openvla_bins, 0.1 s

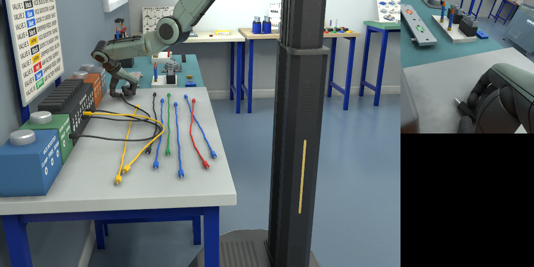R -350 -162 1912, -20 85 49, 77 -17 61, 13, tips 22 34 129, 23 78 131, 8 53 89, -13 49 80. Base. Camera 1357, -1 -94 -35

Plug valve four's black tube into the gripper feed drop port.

128 128 128 128 128 128 28 128 128 128 128 128 128 128 128 128 128 128 128 128 128 128
